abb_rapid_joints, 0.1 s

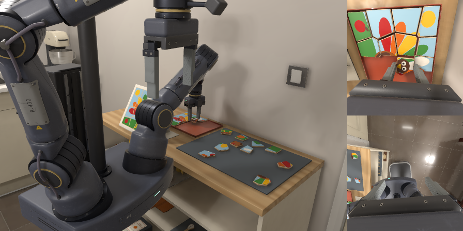R joints -24 11 16 67 -20 115 34, 354 -129 454, 0 0 -100, 0 -100 0, 110. L joints 76 38 -46 74 39 62 32, -49 710 37, 0 0 -100, 38 92 0, 48. Torso joints 535. Base. Camera 644 -570 587, -51 79 -35, 84 55 2
T_ROB_R: MoveAbsJ [-24.2,11.0,16.5,66.9,-20.0,114.7,34.3], vmax, fine, tool0;
T_ROB_R: g_MoveTo 110.0;
T_ROB_L: MoveAbsJ [76.4,38.1,-46.1,73.6,38.5,62.4,32.4], vmax, fine, tool0;
T_ROB_L: g_MoveTo 47.5;
Set_torso [534.7];
Set_base [0.0,0.0,0.0];

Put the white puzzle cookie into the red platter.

T_ROB_L: MoveAbsJ [76.6,38.3,-45.9,73.7,38.6,62.0,31.7], vmax, fine, tool0;
T_ROB_L: g_MoveTo 42.8;
